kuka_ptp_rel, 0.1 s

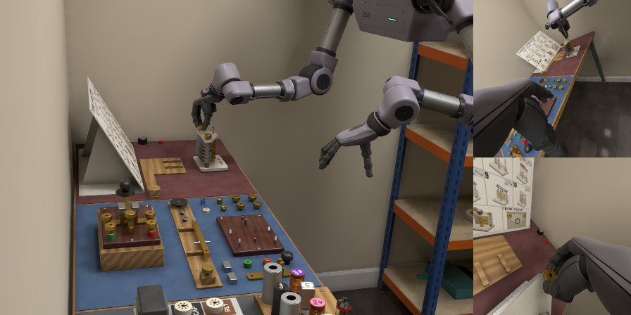R joints 16 -5 75 -44 -85 82, 512 -337 133, 2 -4 -100, 19 -98 4, 18, tips 15 31 123, 22 65 125, 5 63 124, -12 43 55, -28 40 51. L joints -17 37 127 55 -68 -30, 368 289 188, 3 -4 -100, -64 77 -5, 96, tips 15 12 123, 26 -105 124, 5 -106 125, -16 -106 122, -40 -102 103. Torso joints 564. Base. Camera 1276 1428 721, -43 -84 -34, -90 44 5

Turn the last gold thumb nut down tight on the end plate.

R: PTP_REL {A1 3.91, A2 0.13, A3 -5.88, A4 1.24, A5 -5.22, A6 9.56}
R: GRIP(3.0)
L: PTP_REL {A1 0.10, A2 0.00, A3 -0.05, A4 0.02, A5 -0.04, A6 -0.02}
